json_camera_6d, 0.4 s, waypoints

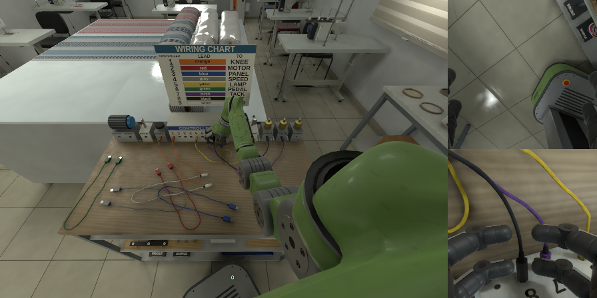R -51 -32 899, -37 59 72, -93 -25 -28, 16, tips 19 -16 131, 18 16 131, -18 16 131, -18 -16 131. L -566 518 463, 0 65 76, 61 -60 51, 126, tips 18 74 147, 18 -74 147, -18 -74 147, -18 74 147. Base. Head -30 50. Camera 715, 0 -64 -76
{"right": {"position": [-0.051, -0.032, 0.899], "rotation": [-0.014, 0.770, -0.637, -0.928, -0.247, -0.278], "gripper": 0.016, "thumb": [0.019, -0.016, 0.131], "index": [0.018, 0.016, 0.131], "middle": [-0.018, 0.016, 0.131], "ring": [-0.018, -0.016, 0.131]}, "left": {"position": [-0.566, 0.518, 0.463], "rotation": [-0.791, -0.467, 0.396, 0.612, -0.602, 0.513], "gripper": 0.126, "thumb": [0.018, 0.074, 0.147], "index": [0.018, -0.074, 0.147], "middle": [-0.018, -0.074, 0.147], "ring": [-0.018, 0.074, 0.147]}, "base": [0.000, 0.000, 0.000], "head": [-0.524, 0.868]}

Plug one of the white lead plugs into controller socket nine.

{"right": {"position": [-0.063, -0.005, 0.855], "rotation": [-0.284, 0.736, -0.615, -0.932, -0.363, -0.003], "gripper": 0.015, "thumb": [0.019, -0.016, 0.131], "index": [0.018, 0.017, 0.131], "middle": [-0.018, 0.016, 0.131], "ring": [-0.018, -0.016, 0.131]}, "left": {"position": [-0.566, 0.518, 0.463], "rotation": [-0.791, -0.467, 0.396, 0.612, -0.603, 0.512], "gripper": 0.126, "thumb": [0.018, 0.074, 0.147], "index": [0.018, -0.074, 0.147], "middle": [-0.018, -0.074, 0.147], "ring": [-0.018, 0.074, 0.147]}, "base": [0.000, 0.000, 0.000], "head": [-0.523, 0.868]}
